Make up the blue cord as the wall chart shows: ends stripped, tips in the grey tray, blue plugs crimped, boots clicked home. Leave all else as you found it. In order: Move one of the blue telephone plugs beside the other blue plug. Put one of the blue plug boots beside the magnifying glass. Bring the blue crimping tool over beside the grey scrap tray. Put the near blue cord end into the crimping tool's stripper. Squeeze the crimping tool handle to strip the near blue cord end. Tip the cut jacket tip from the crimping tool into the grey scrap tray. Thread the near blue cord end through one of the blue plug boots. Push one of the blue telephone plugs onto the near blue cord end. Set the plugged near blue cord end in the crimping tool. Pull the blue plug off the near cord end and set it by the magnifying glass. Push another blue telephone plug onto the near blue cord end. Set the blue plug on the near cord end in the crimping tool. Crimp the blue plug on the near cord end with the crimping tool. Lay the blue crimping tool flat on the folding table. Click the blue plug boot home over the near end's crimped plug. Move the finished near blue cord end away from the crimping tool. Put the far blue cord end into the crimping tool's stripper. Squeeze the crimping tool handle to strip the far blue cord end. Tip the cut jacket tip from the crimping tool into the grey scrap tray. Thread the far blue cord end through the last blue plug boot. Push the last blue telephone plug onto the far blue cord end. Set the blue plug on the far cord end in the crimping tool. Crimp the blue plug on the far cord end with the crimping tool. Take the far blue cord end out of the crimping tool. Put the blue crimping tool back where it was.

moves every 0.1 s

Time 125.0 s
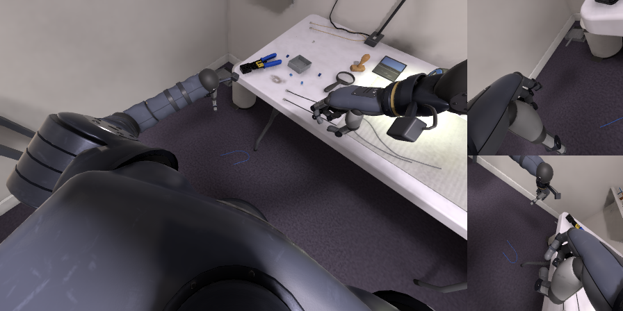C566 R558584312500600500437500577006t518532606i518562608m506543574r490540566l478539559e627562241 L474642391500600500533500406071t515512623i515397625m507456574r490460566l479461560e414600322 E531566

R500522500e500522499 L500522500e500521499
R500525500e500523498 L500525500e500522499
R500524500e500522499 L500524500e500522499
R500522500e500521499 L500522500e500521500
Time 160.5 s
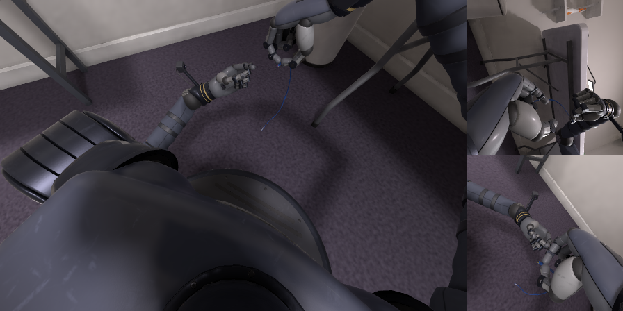C566 R526559338500600500424500565000t517537606i519553608m507545564r490543557l478541552e602546280 L508575351562443446435500424017t515476624i515431626m506456575r490459566l479461560e420619293 E531566

Rm500500501l500499501
Rr500500501
Rm500500501
hold
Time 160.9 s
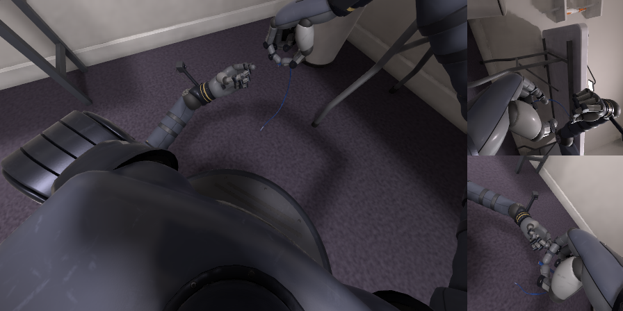C566 R526559338500600500424500565000t517537606i519553608m507544565r490542558l478541553e602546280 L508575351562443446435500424017t515476624i515431626m506456575r490459566l479461560e420619293 E531566

Rm500500501
Rl501500501
hold
hold
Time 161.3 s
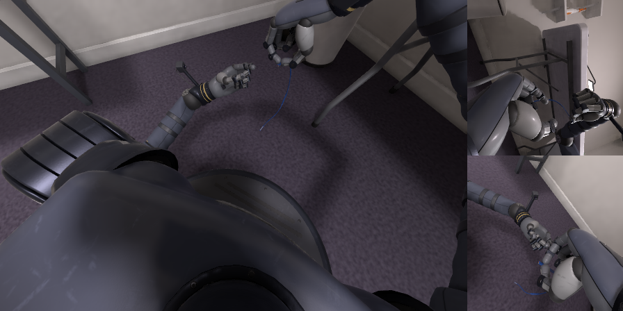C566 R526559338500600500424500565000t517537606i519553608m507544565r490543558l479541553e602546280 L508575351562443446435500424017t515476624i515431626m506456575r490459566l479461560e420619293 E531566

hold
Rt501504498i501496497
Ri501495497m500500499l500500499
Rr500500499
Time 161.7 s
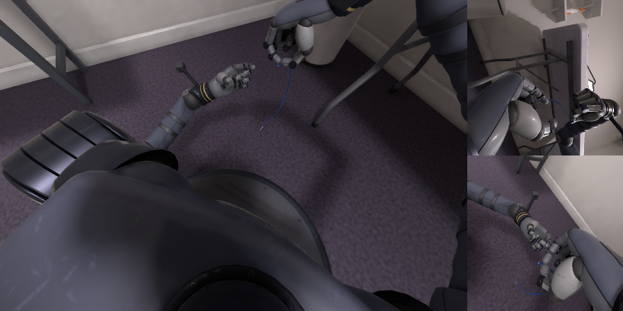C566 R526559338500600500424500565000t517537606i519553608m507544565r490542558l478541553e602546280 L508575351562443446435500424017t515476624i515431626m506456575r490459566l479461560e420619293 E531566

Rm500500498r500500498l500501498
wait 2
R500499500 L500499500
R500496500e500495500 L500497500e500496500
R500493500e500492500 L500493500e500493500
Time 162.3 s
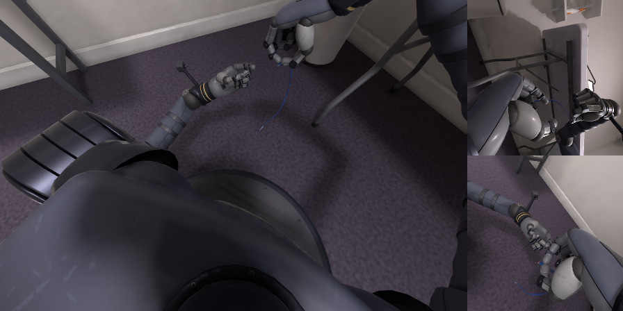C566 R526559338500600500424500565000t517537606i519553608m507544563r490542556l478542551e602546280 L508574351562443446435500424017t515476624i515431626m506456575r490459566l479461560e420619293 E531566

R500490500e500489500 L500490500e500490499
R500488500e500487500 L500487500e500487499
R500484500e500484500 L500484500e500483500
R500481500e500481500 L500481500e500481500
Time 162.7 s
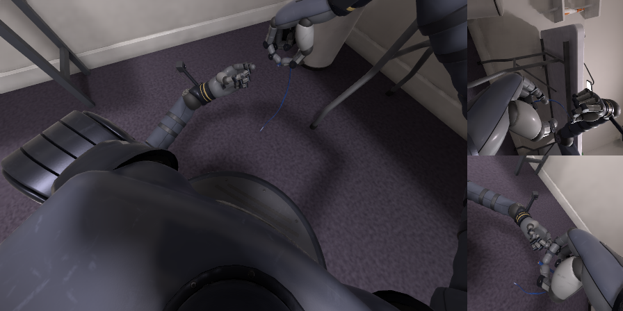C566 R526559338500600500424500565000t517537606i519553608m507544563r490542556l478542551e602546280 L508574351562443446435500424017t515476624i515431626m506456575r490459566l479461560e420619293 E531566

R500478500e499479500 L500478500e500480500
R500475500e499477501 L500475500e499479501
R500475500e499477501 L500476500e499479501
R500477499e499478500 L500477500e499479500
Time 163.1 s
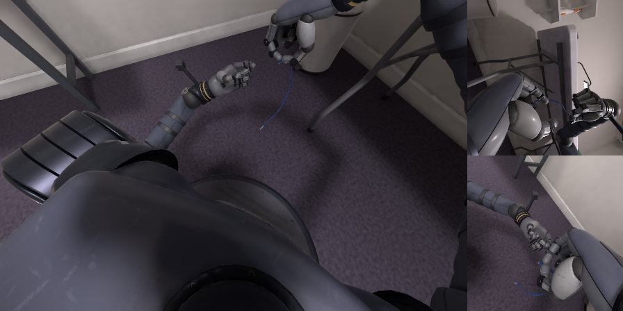C566 R526558338500600500424500565000t517537606i519553608m507544563r490542556l478542551e602545280 L508573351562443446435500424017t515476624i515431626m506456575r490459566l479461560e420619293 E531566

R500480500e500479500 L500479500e500479500
R500479500e500479500 L500479500e500479500
R500479500e500479500 L500479500e500479500
R500478500e500479500 L500479500e500479500
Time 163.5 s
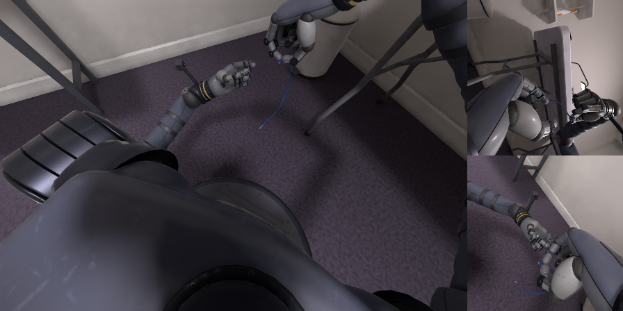C566 R526558338500600500424500565000t517537606i519553608m507544563r490542556l478542551e602545280 L508573351562443446435500424017t515476624i515431626m506456575r490459566l479461560e420619293 E531566

R500479500e500479500 L500479500e500479500
R500480500e500479500 L500480499e500480499
R500479500e500479500 L500479499e500480499
R500479500e500480500 L500480500e500480500
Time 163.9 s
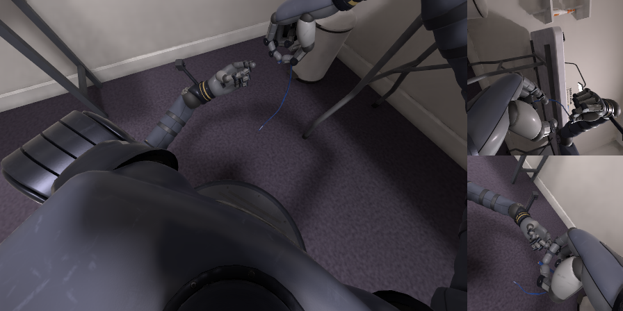C566 R526558338500600500424500565000t517537606i519553608m507544563r490542556l478542551e601545280 L508573351562443446435500424017t515476624i515431626m506456575r490459566l479461560e420619293 E531566

R500480499e500480500 L500480500e500480500
R500481500e500481500 L500481500e500480500
R500481500e500481500 L500481500e500480499
R500479500e500479500 L500479500e500480500
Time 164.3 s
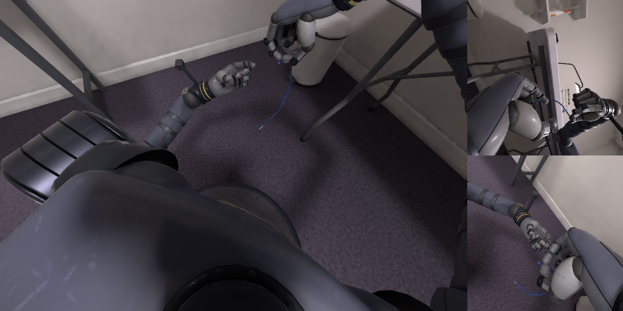C566 R526558338500600500424500565000t517537606i519553608m507544563r490542556l478542551e601545280 L508573351562443446435500424017t515476624i515431626m506456575r490459566l479461560e420619293 E531566

R500479500e500479500 L500479500e500480500
R500480500e500480500 L500479500e500480500
R500481500e500480500 L500480500e500480500
R500480500e500480500 L500480500e500480500
